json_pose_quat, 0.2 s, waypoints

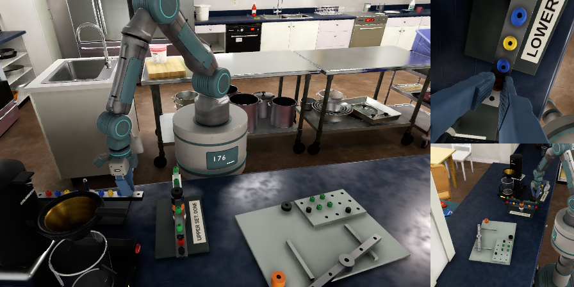R 306 -401 84, -1 0 -100, -95 32 1, 13. Base. Camera 1120 -377 720, -81 29 -52, 34 94 -1
{"arm": {"position": [0.306, -0.401, 0.084], "rotation": [0.001, 0.583, -0.812, -0.003], "gripper": 0.013}, "base": [0.000, 0.000, 0.000]}

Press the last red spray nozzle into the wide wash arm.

{"arm": {"position": [0.305, -0.401, 0.086], "rotation": [0.002, 0.583, -0.813, -0.002], "gripper": 0.000}}
